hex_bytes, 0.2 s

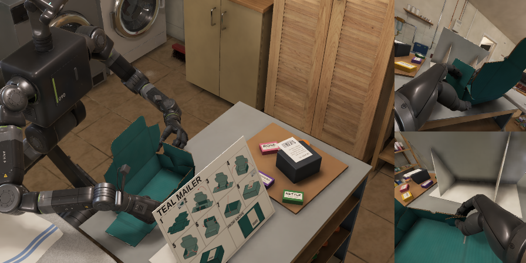R -133 1369 1187, 40 69 60, 84 -1 -54, 1, tips 15 39 122, 23 55 124, 6 55 124, -10 43 56, -22 42 51. L -129 1345 1439, -41 31 -86, -76 40 51, 72, tips 15 -3 125, 24 -90 125, 6 -91 126, -10 -40 66, -21 -39 60. Base. Camera 2279, -1 66 75, 100 1 0

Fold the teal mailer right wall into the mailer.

7FD7FE7FC800800800FFF8008008008008008008008008008008008008008008008817F18C37F58C1868402800800800800800800800800800800800800800800800800800800
